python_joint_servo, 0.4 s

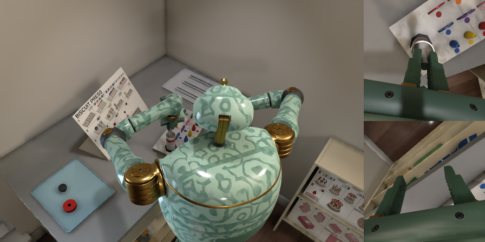R joints 83 53 -104 121 97 -88 94, 365 -225 105, 1 0 -100, -6 100 0, 58. L joints 73 14 -78 100 97 -118 -65, 457 7 186, 26 -2 -97, -8 -100 0, 10. Torso joints 420. Base. Camera -416 314 1215, 63 -26 -73, -37 -93 2
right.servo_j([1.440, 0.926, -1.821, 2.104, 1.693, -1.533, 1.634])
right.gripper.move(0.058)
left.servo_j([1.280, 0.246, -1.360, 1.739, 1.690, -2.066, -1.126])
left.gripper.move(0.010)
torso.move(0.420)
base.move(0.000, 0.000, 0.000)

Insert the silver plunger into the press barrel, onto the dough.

left.servo_j([1.238, 0.246, -1.369, 1.728, 1.625, -2.031, -1.155])
left.gripper.move(0.000)
